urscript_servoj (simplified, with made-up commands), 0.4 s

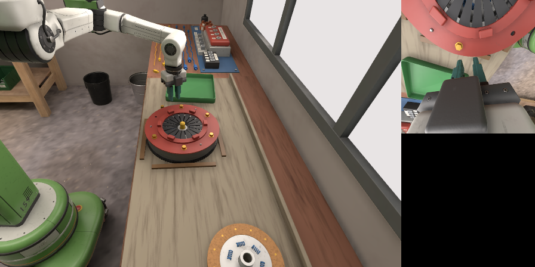R joints -91 83 101 102 -81 -81 45, 668 275 137, 0 0 -100, -83 -55 0, 24. Torso joints 546. Base. Camera 750 -564 696, 4 73 -68, 100 0 6
servoj([-1.5967, 1.4530, 1.7613, 1.7784, -1.4156, -1.4145, 0.7779])
rq_move(190)
set_torso([0.546])
set_base([0.000, 0.000, 0.0000])

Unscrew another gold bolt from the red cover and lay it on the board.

servoj([-1.5088, 1.4261, 1.7534, 1.7245, -1.4015, -1.4132, 1.5104])
set_base([0.000, 0.000, -0.0001])
